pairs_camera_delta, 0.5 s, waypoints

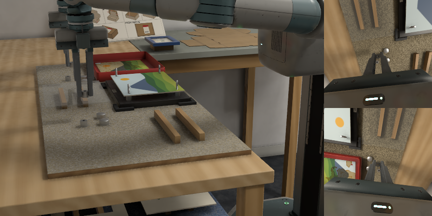R -296 -151 1641, 1 95 31, -97 9 -24, 17. L -203 -44 1310, 1 95 31, 97 -9 24, 17. Base. Camera 452, -1 -95 -31

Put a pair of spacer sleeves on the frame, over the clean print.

R: position x=+208 y=-23 z=-6 rotation rx=+0.0 ry=+0.1 rz=-0.3 grip=-4 | L: position x=+177 y=-55 z=+98 rotation rx=+0.1 ry=+0.0 rz=-0.2 grip=-4 | base forward=+0 left=+0 turn_left=+0.0
